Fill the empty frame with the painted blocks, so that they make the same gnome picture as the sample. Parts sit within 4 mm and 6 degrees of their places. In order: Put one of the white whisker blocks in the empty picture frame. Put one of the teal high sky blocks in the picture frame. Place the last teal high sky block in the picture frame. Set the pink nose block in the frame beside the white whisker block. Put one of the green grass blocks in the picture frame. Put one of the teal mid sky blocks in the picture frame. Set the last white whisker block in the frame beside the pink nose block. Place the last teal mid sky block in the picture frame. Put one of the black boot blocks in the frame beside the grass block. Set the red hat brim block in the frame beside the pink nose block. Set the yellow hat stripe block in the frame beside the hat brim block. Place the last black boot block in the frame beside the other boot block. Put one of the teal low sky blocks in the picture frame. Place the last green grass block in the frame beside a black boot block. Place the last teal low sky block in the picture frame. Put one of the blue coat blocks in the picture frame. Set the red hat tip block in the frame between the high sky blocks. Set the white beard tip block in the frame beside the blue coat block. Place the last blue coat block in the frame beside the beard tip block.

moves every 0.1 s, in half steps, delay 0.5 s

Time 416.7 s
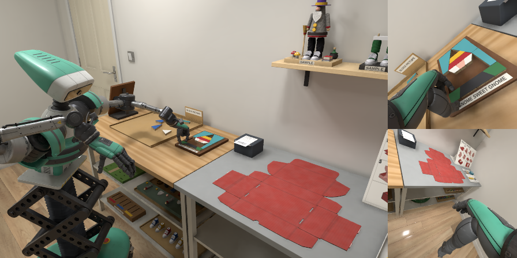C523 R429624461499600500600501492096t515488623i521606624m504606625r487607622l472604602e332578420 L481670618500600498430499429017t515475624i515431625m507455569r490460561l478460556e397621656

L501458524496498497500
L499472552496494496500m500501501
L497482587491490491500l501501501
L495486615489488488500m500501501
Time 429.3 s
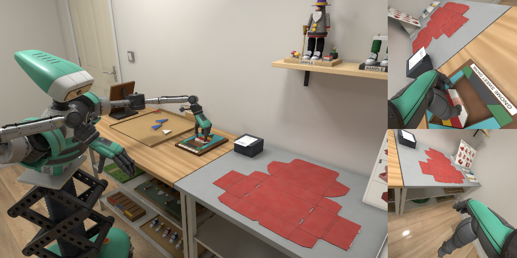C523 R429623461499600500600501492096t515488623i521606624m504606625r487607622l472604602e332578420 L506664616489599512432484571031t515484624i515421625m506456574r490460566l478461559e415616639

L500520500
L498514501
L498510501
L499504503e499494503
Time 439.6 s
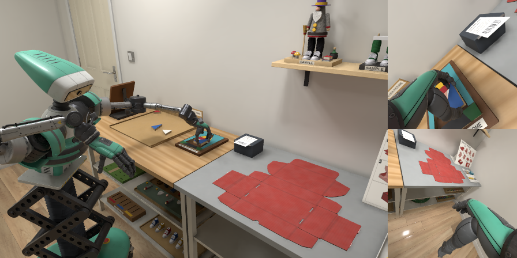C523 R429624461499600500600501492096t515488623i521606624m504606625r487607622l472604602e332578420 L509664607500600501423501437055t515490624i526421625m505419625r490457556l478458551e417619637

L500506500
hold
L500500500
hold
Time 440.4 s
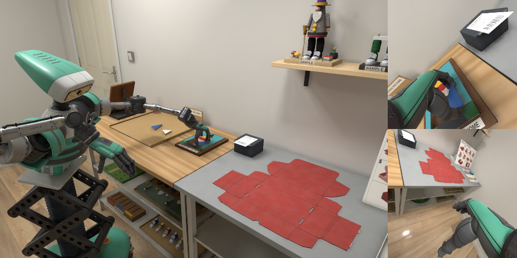C523 R429623461499600500600501492096t515488623i521606624m504606625r487607622l472604602e332578420 L508668607502600501425502434055t515490624i526421625m505419625r490457556l478458551e416619637

Lt500505500i499490500m502493500r500502508l500501504
Lt500507500i499489500m502491500r500502508l501502507
Lt500507500i498491500m502492500
Lt500504500r500501503
Lt500501500i499499500m500499500l500500502
Li500501500r500500501
Lm500501500
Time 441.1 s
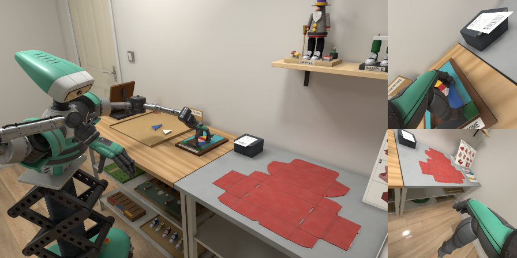C523 R429624461499600500600501492096t515488623i521606624m504606625r487607622l472604602e332578420 L508668607502600501425502434063t515492624i525414625m505414625r490459562l478460554e417619637

Li500501500
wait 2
L500478500t500496500i500503500m500503500
L497460504t500490500i500508500m500509500
L487460522500496500500t500498500i500501500m500501500
L473478548498492501500t500494500i500503500m500503500r500500499l500500499
L456486581498486501500t500498500i500502500m500502500r500500499l500501500
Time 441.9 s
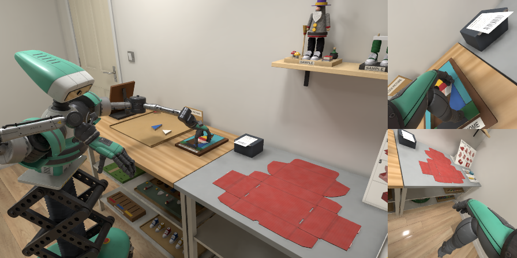C523 R429624461499600500600501492096t515488623i521606624m504606625r487607622l472604602e332578420 L508668607502600501425502434073t515497624i524409625m507409625r490460566l479461559e417619637

L443488605500484500500t500495500i500504500m500505500r499500500
L436490618501482502500t500496500i500505500m500505500r500500501e430482569
L434492618501482502500i500505500m500505500l501500500
L434492618498482501500t500497500i500502500m500502500r501500500
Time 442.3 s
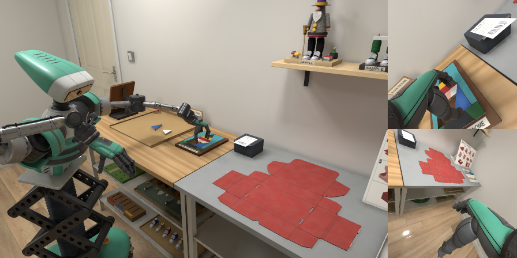C523 R429624461499600500600501492096t515488623i521606624m504606625r487607622l472604602e332578420 L506661611501600501426502432063t515492624i524413626m507413625r490460566l479461559e414617640

L434496618498482501500t500499500i500502500m500502500
L435496620501482502500t500497500i500502500m500502500r500500499
L436498618501482502500t500501500i500501500m500501500
L436500618501484502500t500501500r499500500
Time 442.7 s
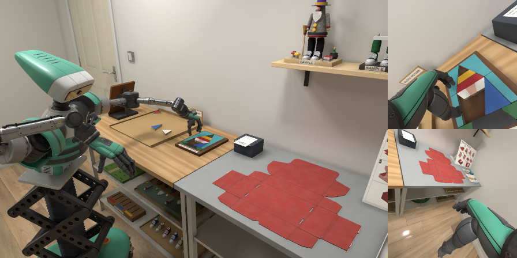C523 R429623461499600500600501492096t515488623i521606624m504606625r487607622l472604602e332578420 L494660634501600501435502424052t515486624i524419626m507419625r490460566l479461560e401615654

L434500618500484500500t500501500m500499500
L433500619500482500500
L434500618500482500500
L434502618501482502500
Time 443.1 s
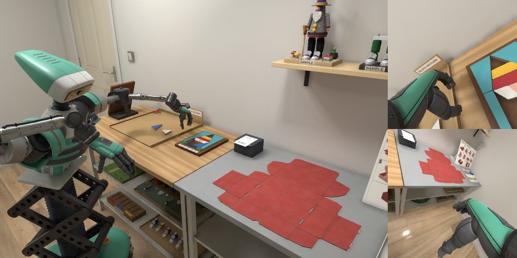C523 R429623461499600500600501492096t515488623i521606624m504606625r487607622l472604602e332578420 L482659654501600501444501417048t515484624i524421626m507422625r490460566l479461559e389613661

L434504618501484502500
L434504618500482500500
L434504618500482500500
L434504617500482500500
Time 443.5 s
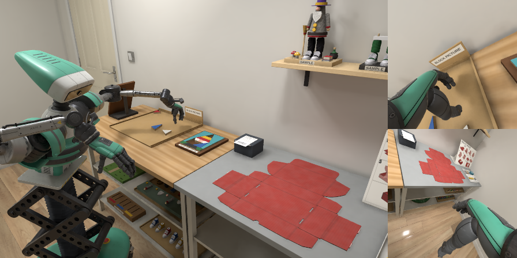C523 R429623461499600500600501492096t515488623i521606624m504606625r487607622l472604602e332578420 L469659678501600500454501411049t515485624i524421626m507421626r490460566l479461559e374610667

L434506617501484502500
L435506616500484500500e487502502
L435508616500484500500e496510502
L436508618502484499500e507510501
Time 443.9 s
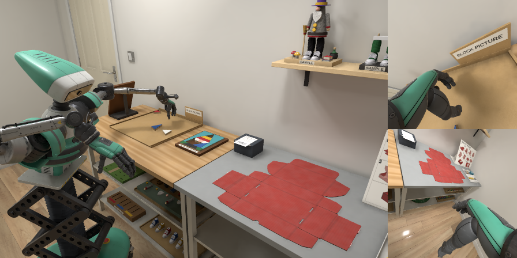C523 R429623461499600500600501492096t515488623i521606624m504606625r487607622l472604602e332578420 L456660702500600500465500406049t515485624i524421626m507421626r490460566l479461559e363606668

L435512616503484501500
L437512610501484502500
L442512601501486502500
L457510575502490499500
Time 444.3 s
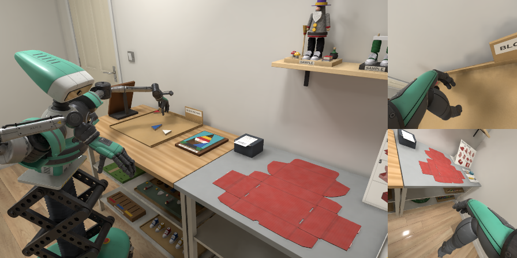C523 R429623461499600500600501492096t515488623i521606624m504606625r487607622l472604602e332578420 L442662729500600499477499403049t515485624i524421626m507421626r490460566l479461559e359605668

L473508549502494499500
L487504522
L496500506
hold
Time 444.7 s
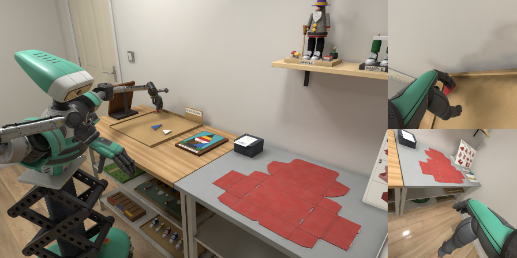C523 R429624461499600500600501492096t515488623i521606624m504606625r487607622l472604602e332578420 L429664751500600499488499401049t515485624i524421626m507421626r490460566l479461559e365608668

hold
hold
hold
L493498508504492496500
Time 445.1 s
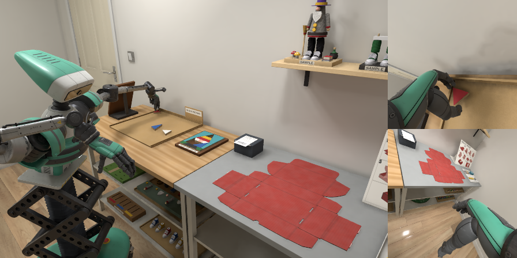C523 R429623461499600500600501492096t515488623i521606624m504606625r487607622l472604602e332578420 L425666758500600499491499400049t515485624i524421626m507421626r490460566l479461559e370609667

L486494516509484491500
L476496528512474485500
L472498532517466480500
L467504537520464481500
L470506533520466483500
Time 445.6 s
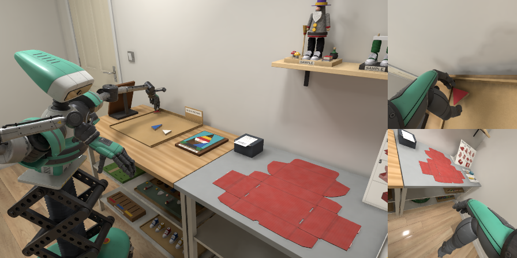C523 R429623461499600500600501492096t515488623i521606624m504606625r487607622l472604602e332578420 L426666758500600499491499400049t515485624i524421626m507421626r490460566l479461559e370609667

L477508525516474487500
L486508516510484493500
L493512508505492497500
L497516504
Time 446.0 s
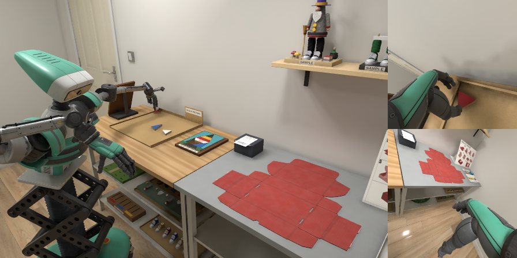C523 R429623461499600500600501492096t515488623i521606624m504606625r487607622l472604602e332578420 L422665763509599508508507401049t515485624i524421626m507421626r490460566l479461559e367608668

L498516501
L500510500
L503504496
L504500496
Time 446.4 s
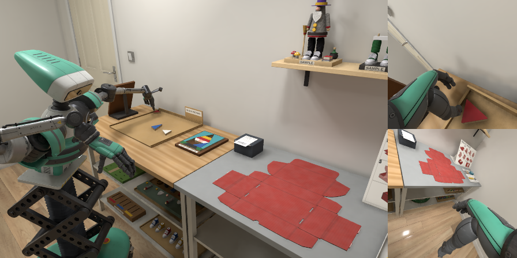C523 R429623461499600500600501492096t515488623i521606624m504606625r487607622l472604602e332578420 L417667769515597521527516405049t515485624i524421626m507421626r490460566l479461559e366609668

L504500496
L507498496
L506500495
L506500495
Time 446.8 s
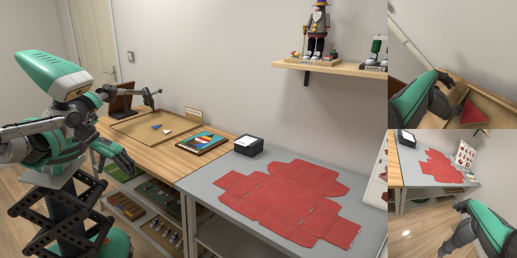C523 R429623461499600500600501492096t515488623i521606624m504606625r487607622l472604602e332578420 L417670769515596522528517406049t515485624i524421626m507421626r490460566l479461559e367610668

L504500496
L506498495
L506498495
L507500496
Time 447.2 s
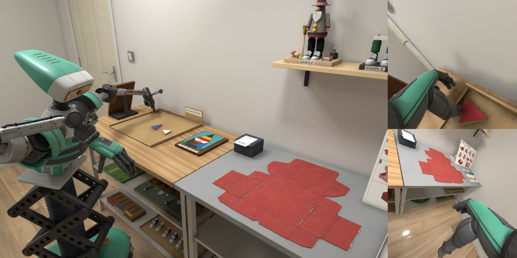C523 R429623461499600500600501492096t515488623i521606624m504606625r487607622l472604602e332578420 L418670769515596522528517406049t515485624i524421626m507421626r490460566l479461559e367610668

L505500497
L504500496
hold
L500496500
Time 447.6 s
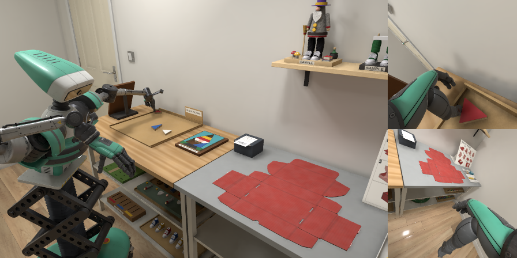C523 R429623461499600500600501492096t515488623i521606624m504606625r487607622l472604602e332578420 L419670767515596522528517406049t515485624i524421626m507421626r490460566l479461559e367609668

L498486501
L500480500498502501500
L510482488490510507500
L522488478480520514500
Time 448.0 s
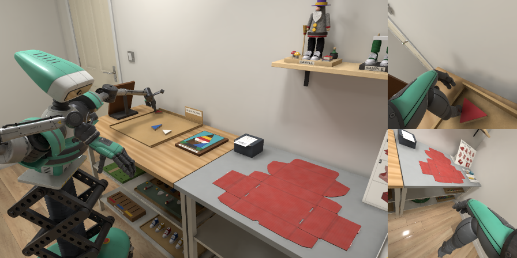C523 R429623461499600500600501492096t515488623i521606624m504606625r487607622l472604602e332578420 L420670767515596522528517406049t515485624i524421626m507421626r490460566l479461559e367609668

L533494468476528519500
L535496467475530522500
L528496472482524518500
L519498479488514513500
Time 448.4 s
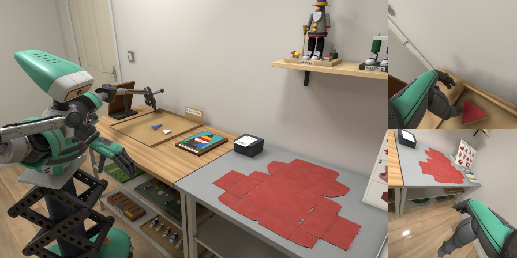C523 R429623461499600500600501492096t515488623i521606624m504606625r487607622l472604602e332578420 L420668767515597522528517405049t515485624i524421626m507421626r490460566l479461559e366609668

L507498492495506507500
L503498496
hold
hold
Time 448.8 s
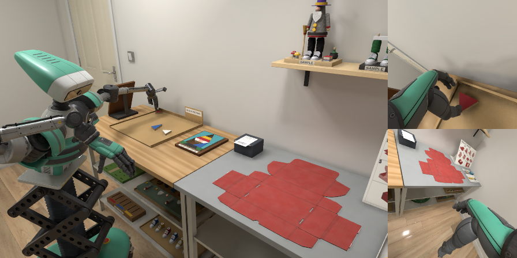C523 R429623461499600500600501492096t515488623i521606624m504606625r487607622l472604602e332578420 L426666760504600504507503400049t515485624i524421626m507421626r490460566l479461559e373610667

hold
hold
L499512503t500501500i500499500m500499500
L498524505500498500500
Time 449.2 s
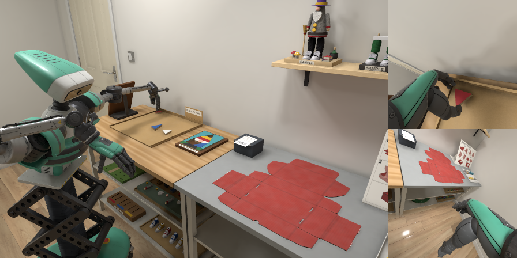C523 R429623461499600500600501492096t515488623i521606624m504606625r487607622l472604602e332578420 L428666758500600500503500400049t515485624i524421626m507421626r490460566l479461559e375611666

L500528504
L501524502
L500514500
L499508498
hold
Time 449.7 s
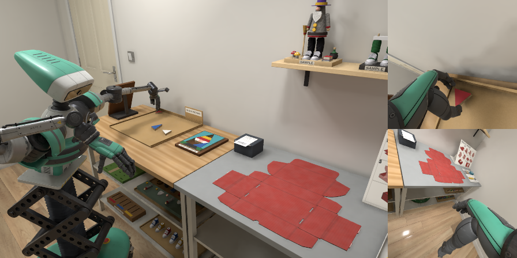C523 R429623461499600500600501492096t515488623i521606624m504606625r487607622l472604602e332578420 L427668758500600500503500400050t515486624i524421626m507420626r490460566l479461559e377612666

hold
hold
Lt500494500i500506500m500506500
Lt500489500i500511500m500512500
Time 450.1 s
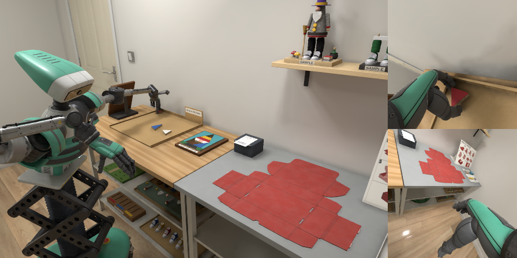C523 R429623461499600500600501492096t515488623i521606624m504606625r487607622l472604602e332578420 L428671759500600500504500400051t515486624i524420626m507420626r490460566l479461559e378613665

Lt500488500i500512500m500512500
Lt500499500i500501500m500501500
Lt501497499i499501499m500498499r500500499
Lt501492498i499503498m500500498r500500497l500500498
Lt501490498i499506499m500503499l501500497
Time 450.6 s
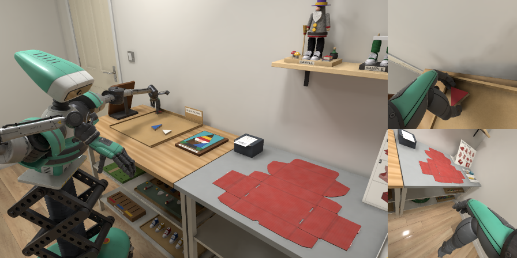C523 R429623461499600500600501492096t515488623i521606624m504606625r487607622l472604602e332578420 L427672758500600500504500400045t515483624i524423626m507423626r490460566l479461559e378613665

Lr500500497
L500490500t501490498i499508499m500505499r500500497l501499497
L500474500m500505499
L505464488499490498500i499508498r500500497l500500498
